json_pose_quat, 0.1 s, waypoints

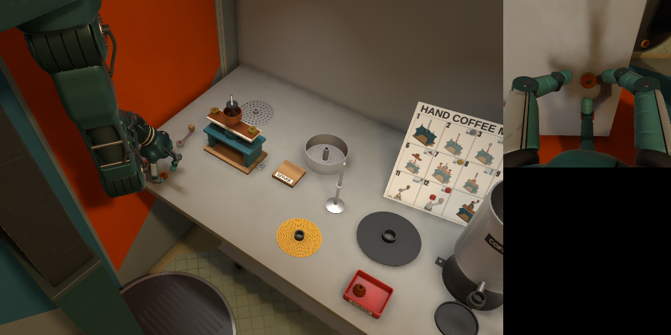R 282 193 776, 1 0 -100, -91 41 -1, 48, tips 0 -32 152, 28 16 152, -28 16 152. Base. Camera -157 -611 1774, 48 45 -75, 67 -74 -2
{"arm": {"position": [0.282, 0.193, 0.776], "rotation": [0.003, -0.543, 0.839, -0.003], "gripper": 0.048, "thumb": [0.000, -0.032, 0.152], "index": [0.028, 0.016, 0.152], "middle": [-0.028, 0.016, 0.152]}, "base": [0.000, 0.000, 0.000]}

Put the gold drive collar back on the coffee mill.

{"arm": {"position": [0.281, 0.193, 0.765], "rotation": [0.003, -0.544, 0.839, -0.003], "gripper": 0.045, "thumb": [0.000, -0.031, 0.152], "index": [0.026, 0.015, 0.152], "middle": [-0.026, 0.015, 0.152]}}
